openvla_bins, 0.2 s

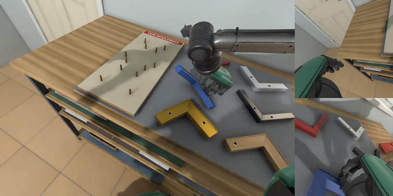R 198 -24 473, -7 61 79, 98 -12 18, 0, tips 18 52 115, 23 65 124, 6 65 124, -10 41 60, -21 40 54. L -325 -37 193, -7 62 78, 29 76 -58, 96, tips 15 12 123, 21 -106 124, 4 -106 125, -12 -107 122, -28 -104 102. Base. Head -17 37. Camera 1174, 8 -62 -78

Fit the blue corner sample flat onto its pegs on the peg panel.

128 128 128 128 128 128 50 128 128 128 128 128 128 128 128 128 128 128 128 128 128 129 128 128 128 128 128 128 255 128 128 128 128 128 128 128 128 128 128 128 128 128 128 128 128 128 128 128 128
